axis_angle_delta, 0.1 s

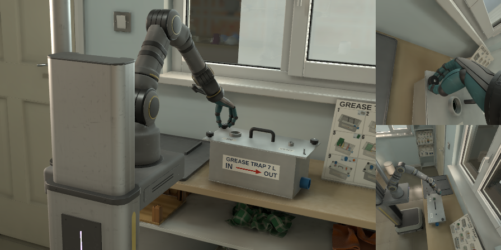R 554 -81 171, 0 2 -100, 76 -65 -1, 20, tips 13 22 104, 18 56 105, 3 54 104. Base. Camera -1167 -706 692, 88 39 -28, 42 -91 3

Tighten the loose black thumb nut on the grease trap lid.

position: 0.1 0.1 0.1; rotation: -0.04 0.00 -1.00 27.5; gripper: 0.7; thumb: 0.2 0.5 -0.1; index: 0.0 -0.3 -0.1; middle: 0.0 0.1 0.1
base: 0.0 0.0 0.0
